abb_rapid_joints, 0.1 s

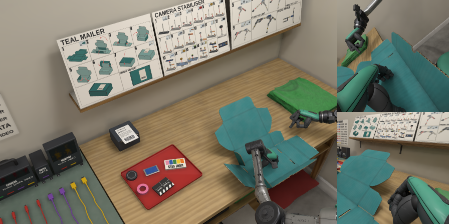R joints 20 40 -16 80 99 -38 -30, 583 -243 910, 25 61 -75, 89 16 42, 0, tips 22 44 80, 18 46 124, 6 44 74, -10 40 66, -22 38 60. L joints 48 23 -53 76 77 -72 -58, 488 25 858, 1 1 -100, 4 100 1, 84, tips 15 3 124, 21 -96 126, 4 -96 125, -12 -97 122, -27 -94 107. Torso joints 320. Base. Camera -29 888 2019, 63 -40 -66, -55 -83 -2
T_ROB_R: MoveAbsJ [20.3,39.9,-16.0,79.9,98.8,-37.7,-30.3], vmax, fine, tool0;
T_ROB_R: g_MoveTo 0.0;
T_ROB_R: Set_thumb [21.8,43.6,80.5];
T_ROB_R: Set_index [17.6,45.7,123.8];
T_ROB_R: Set_middle [5.8,43.7,74.1];
T_ROB_R: Set_ring [-10.3,39.8,66.4];
T_ROB_R: Set_little [-21.9,38.4,59.6];
T_ROB_L: MoveAbsJ [48.4,23.1,-53.2,76.2,77.4,-71.5,-58.5], vmax, fine, tool0;
T_ROB_L: g_MoveTo 84.2;
T_ROB_L: Set_thumb [15.1,3.0,124.1];
T_ROB_L: Set_index [20.8,-96.1,125.5];
T_ROB_L: Set_middle [4.0,-96.3,125.2];
T_ROB_L: Set_ring [-12.5,-96.6,122.0];
T_ROB_L: Set_little [-27.2,-93.9,107.4];
Set_torso [320.2];
Set_base [0.0,0.0,0.0];

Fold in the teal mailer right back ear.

T_ROB_R: MoveAbsJ [23.9,33.6,-17.2,71.6,98.4,-35.7,-34.1], vmax, fine, tool0;
T_ROB_R: Set_thumb [22.2,43.8,80.8];
T_ROB_R: Set_index [16.9,48.3,124.3];
T_ROB_R: Set_middle [5.8,43.6,74.1];
T_ROB_R: Set_ring [-10.1,39.7,67.0];
T_ROB_R: Set_little [-21.8,38.3,60.2];
T_ROB_L: MoveAbsJ [48.7,22.5,-53.9,75.2,76.6,-71.8,-58.1], vmax, fine, tool0;
T_ROB_L: g_MoveTo 86.6;
T_ROB_L: Set_thumb [15.2,2.9,124.9];
T_ROB_L: Set_index [20.6,-96.7,125.8];
T_ROB_L: Set_middle [3.1,-100.5,126.2];
T_ROB_L: Set_ring [-12.4,-96.0,121.9];
T_ROB_L: Set_little [-27.9,-96.8,106.2];
Set_base [-0.1,0.0,0.0];
